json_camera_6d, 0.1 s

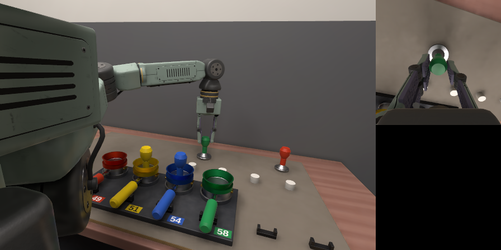R 66 46 752, -5 96 27, 100 6 -1, 32. Base. Camera 336, 6 -96 -27
{"arm": {"position": [0.066, 0.046, 0.752], "rotation": [0.028, -0.271, 0.962, 0.998, 0.060, -0.012], "gripper": 0.032}, "base": [0.000, 0.000, 0.000]}

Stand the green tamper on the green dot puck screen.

{"arm": {"position": [0.068, 0.026, 0.743], "rotation": [0.029, -0.271, 0.962, 0.998, 0.060, -0.014], "gripper": 0.024}, "base": [0.000, 0.000, 0.000]}
